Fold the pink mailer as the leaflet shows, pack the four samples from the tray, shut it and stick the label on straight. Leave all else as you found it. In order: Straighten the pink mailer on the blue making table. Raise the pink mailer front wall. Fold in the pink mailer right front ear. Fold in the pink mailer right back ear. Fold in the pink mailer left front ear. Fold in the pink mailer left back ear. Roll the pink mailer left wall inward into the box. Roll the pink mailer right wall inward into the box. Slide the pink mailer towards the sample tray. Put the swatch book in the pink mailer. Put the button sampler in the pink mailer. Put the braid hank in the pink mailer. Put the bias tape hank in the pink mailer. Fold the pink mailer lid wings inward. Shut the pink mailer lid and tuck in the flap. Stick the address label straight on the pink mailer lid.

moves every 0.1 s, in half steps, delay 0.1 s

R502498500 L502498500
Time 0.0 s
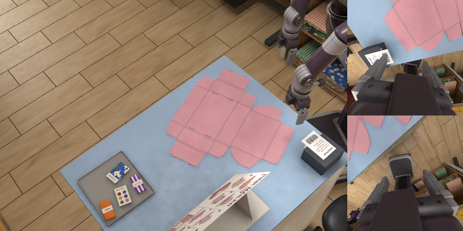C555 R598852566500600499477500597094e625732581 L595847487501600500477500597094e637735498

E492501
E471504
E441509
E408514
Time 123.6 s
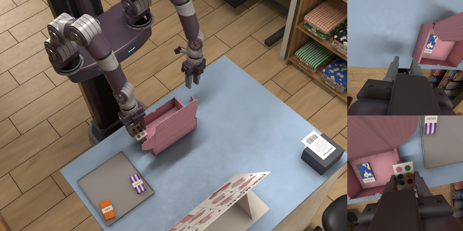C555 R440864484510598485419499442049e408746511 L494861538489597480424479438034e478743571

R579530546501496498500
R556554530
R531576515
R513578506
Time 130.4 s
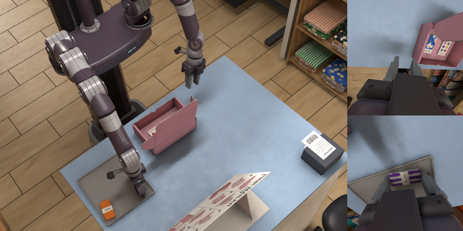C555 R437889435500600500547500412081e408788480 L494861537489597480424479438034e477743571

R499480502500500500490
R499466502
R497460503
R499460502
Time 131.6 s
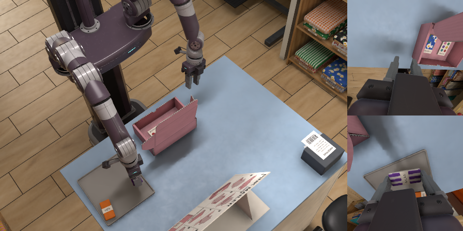C555 R435873438501600499538499408081e406773483 L494861537489597480424479438034e477743571

R468480565502552501500
R467482566503552500500
R467482566503552500500
R467482566502554501500
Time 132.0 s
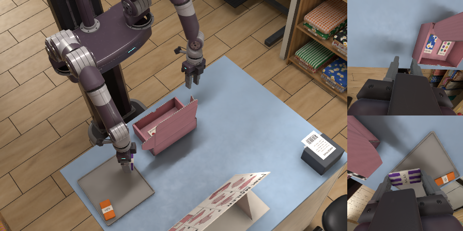C555 R429869452501600499500499400081e403760490 L494861537489597480424479438034e478743571

R473482568502554501500
R485482570500554500500
R512486571502552501500
R541490574503554500500
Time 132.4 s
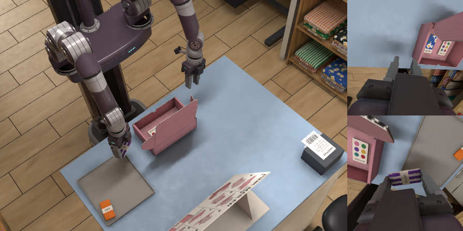C555 R424865466500600499460499408081e401751497 L494861537489597480424479438034e478743571

R558490575501554498500
R563492574501550498500
R571498568501538498500
R582504561501526498500
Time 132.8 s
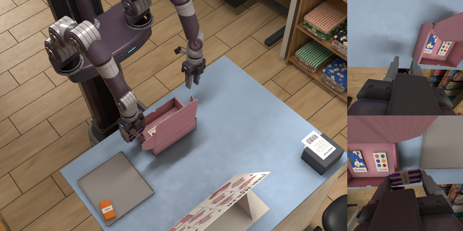C555 R437864482500600499429499429081e408748507 L494861537489597480424479438034e478743571

R587512555501520498500
R582522548501516498500
R562548532
R536574516
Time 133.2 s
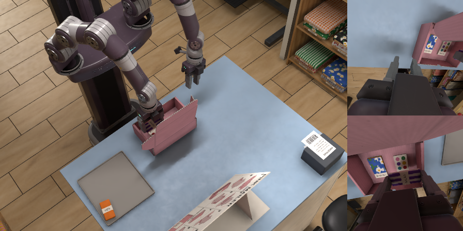C555 R455868493499600499420499440081e419753514 L494861538489597480424479438034e477743571

R515580507500502497500
R503570503
R497552500
R497536500
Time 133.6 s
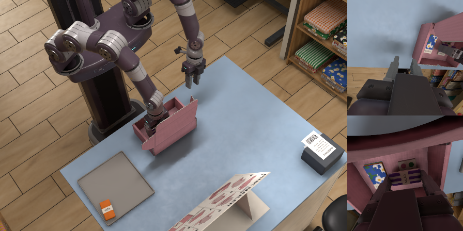C555 R458884494500600500420500440081e427766512 L494861537489597480424479438034e477743571

R497518500
R499504502
Re507498495 Le500502500
hold
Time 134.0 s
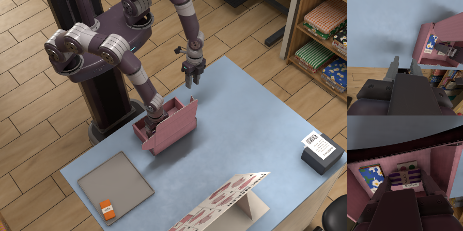C555 R458888494500600500420500440081e428770511 L494861538489597480424479438034e477743571

hold
hold
R497498500
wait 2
R494498501
hold
